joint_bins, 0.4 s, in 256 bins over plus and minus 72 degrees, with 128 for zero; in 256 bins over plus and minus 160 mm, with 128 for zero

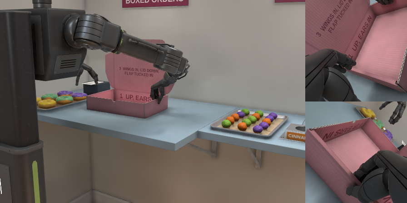R joints 67 31 -77 58 114 -75 -87, 567 -145 907, -2 5 -100, -24 97 5, 3, tips 13 30 104, 17 47 106, 3 46 105, -11 43 103, -23 42 91. L joints 51 69 -63 124 58 -53 25, 470 211 978, 2 -2 -100, -84 54 -3, 81, tips 13 10 103, 18 -89 104, 4 -90 106, -11 -90 103, -23 -87 86. Torso joints 779. Base. Camera -761 -1004 1262, 81 54 -22, 55 -83 0

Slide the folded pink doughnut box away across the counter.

128 126 128 125 128 127 127 0 128 128 128 128 128 128 128 128 128 128 128 128 128 128 128 128 127 128 126 129 128 127 255 128 128 128 128 128 128 128 128 128 128 128 128 128 128 128 128 127 128 128
